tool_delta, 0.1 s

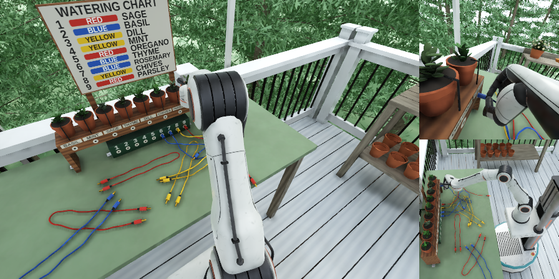R 5 592 870, -8 87 48, 83 -20 51, 0, tips 23 56 155, 26 76 158, 9 63 93, -14 59 83, -31 58 75. Base. Head -33 44. Camera 721, 0 69 72, 100 0 0

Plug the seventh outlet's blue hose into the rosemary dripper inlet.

R508498502500500498500t502510495i502488494m500500499r500501498l500501499 B500500500
